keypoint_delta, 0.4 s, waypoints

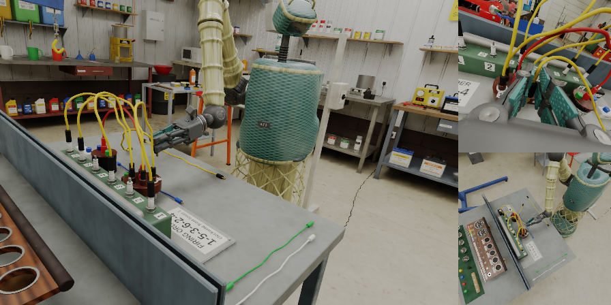R -191 301 858, -71 27 -65, -68 -4 73, 12. Base. Camera 467, 4 34 94, 99 -11 0

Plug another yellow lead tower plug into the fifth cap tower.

R462516472504483493519485473 B500500500
